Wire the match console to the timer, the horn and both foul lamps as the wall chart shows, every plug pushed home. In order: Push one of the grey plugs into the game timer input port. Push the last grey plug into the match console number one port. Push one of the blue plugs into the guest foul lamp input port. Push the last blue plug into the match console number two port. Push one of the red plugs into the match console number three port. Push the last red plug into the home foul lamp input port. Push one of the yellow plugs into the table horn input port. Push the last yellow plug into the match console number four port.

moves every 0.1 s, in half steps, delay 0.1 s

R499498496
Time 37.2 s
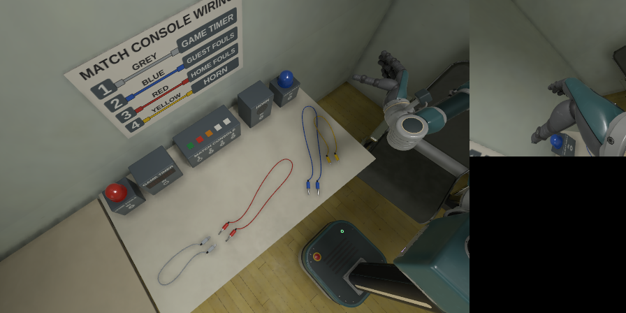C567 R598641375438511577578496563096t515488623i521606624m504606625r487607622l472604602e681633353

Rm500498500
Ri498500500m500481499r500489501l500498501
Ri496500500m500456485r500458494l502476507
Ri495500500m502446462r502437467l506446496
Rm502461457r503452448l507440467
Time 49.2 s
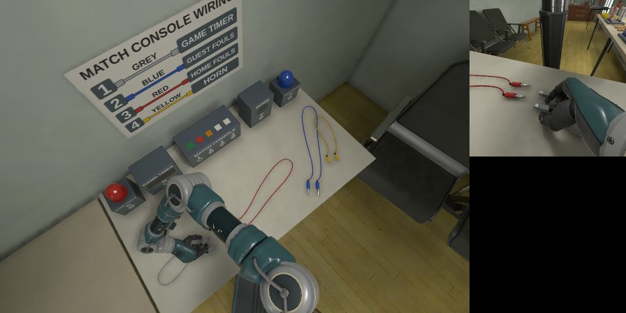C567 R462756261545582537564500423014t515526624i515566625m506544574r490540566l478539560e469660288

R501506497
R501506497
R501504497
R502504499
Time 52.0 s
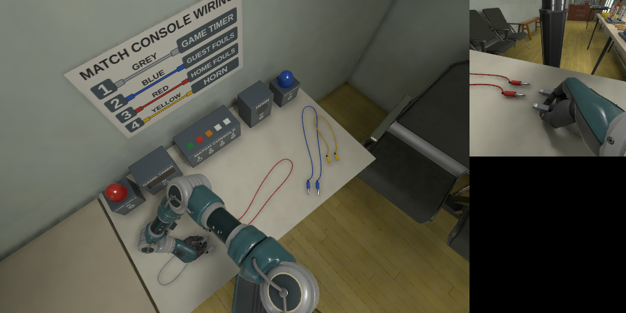C567 R462757261545582537564500423002t516533624i516556626m507544570r490540562l479539556e469661288

R493448511500484500500t501512497i502488496m500500497r500500497l500500498
R485440524500468500500t501507498i501492497m500500497r500501497l500500498
R477444537500452500500m500500497l500501498
R473450545500444500500m500501498
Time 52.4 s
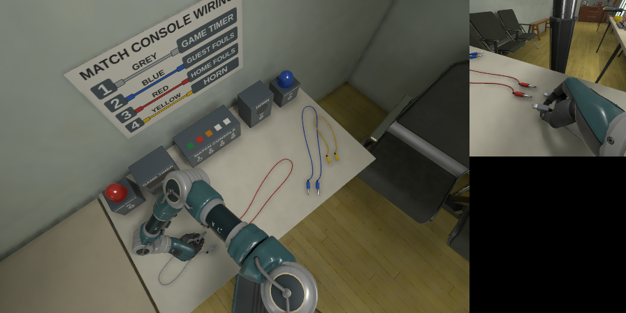C567 R460747265538582543574500433002t515533624i516556626m507544566r490540558l479539553e469655290

R472460547500438500500t501509497i501491497m500501498r499501499l500501499
R470468548502438499500t502511497i502490497l500501499
R470480550502438499500t502512497i502489496m500500498r500501499e489486493
R470488550502438499500t502513496i502487495r500501499l500501499e501494502
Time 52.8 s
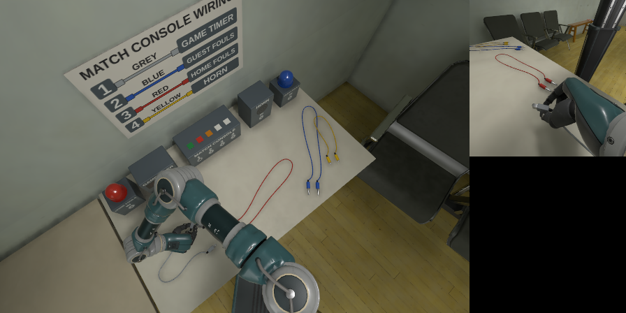C567 R453740276517582555595500469002t516533624i516557626m507545564r490541557l478541552e466648289

R473496551502436499500t501515495i502485494r500501499e504494505
R471502552500436500500r500501499e501492504
R471508552500438500500e510502511
R471512552500438500500t502514496e527514525
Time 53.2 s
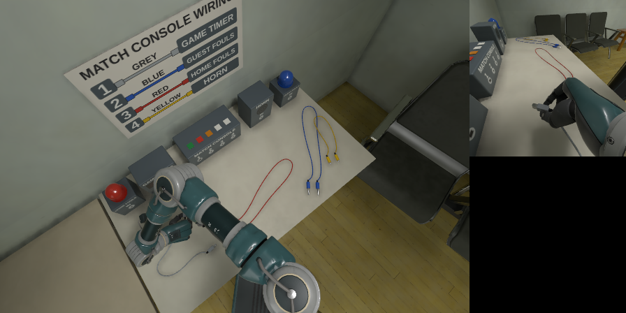C567 R446740286492582557599500513002t516534624i516556625m507545563r490543556l478542551e466646290

R473516551500440500500e533516529
R472520554500442500500e535518528
R468522555501454502500e539524529
R464522556503468501500e532526521
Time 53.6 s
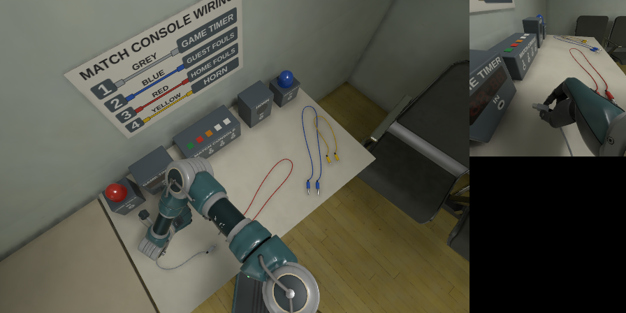C567 R438744297471582549586500552002t516533624i516556625m507545563r490543556l478542551e471648295

R466518551501484502500
R473514539
R484506522i502487495
Rt501510497i501491497
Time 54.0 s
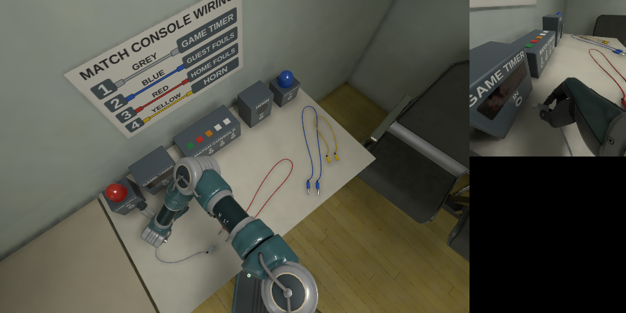C567 R431747307465582546580500560002t516533624i516556625m507545563r490543556l478542551e476651297

Rt501507498i501494498
Rm500500501r500500501l500500501
Ri501493498m500500502
Rr500500501l501499501
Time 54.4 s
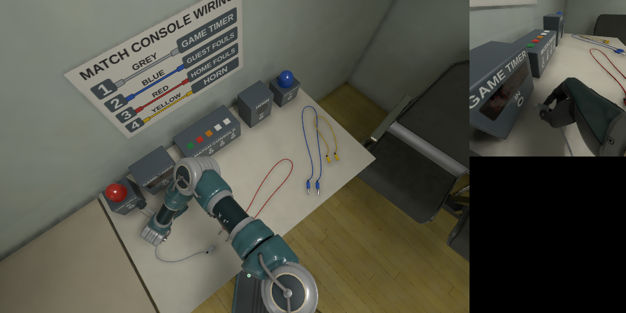C567 R431747307465582546580501560002t516533624i516557626m507545564r490543557l478542552e475652297

hold
R502500499499500503500
R502500499494500508500
R503500503487500519500
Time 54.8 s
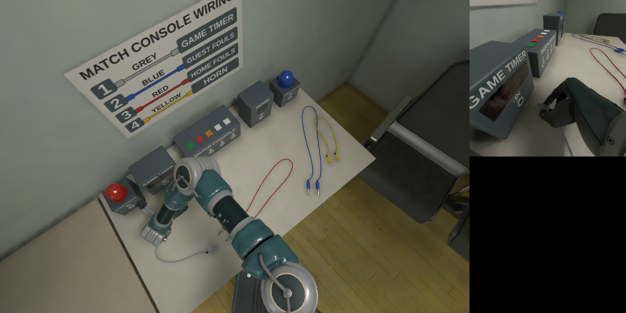C567 R431747307464582545580502560002t516534624i516557626m507545565r490543557l479541552e476652297

R504498505478500530500
R507498508471500539500i501492497r500500501
R508500510466500545500
R508502510463502548500t501509498i501490497r499500500
